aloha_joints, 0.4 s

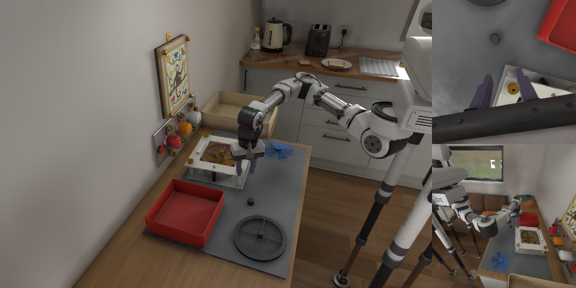R joints 41 100 -85 115 -80 90 131, 663 128 126, 0 0 -100, 84 54 0, 40. Torso joints 579. Base. Camera 487 916 798, 29 -77 -57, -94 -34 0
[0.720, 1.741, -1.491, 2.005, -1.389, 1.574, 2.294, 0.36, 0.579, 0.000, 0.000, 0.000]

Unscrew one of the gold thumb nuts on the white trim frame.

[0.770, 1.768, -1.522, 1.934, -1.380, 1.550, 2.806, 0.36, 0.580, 0.000, 0.000, 0.000]
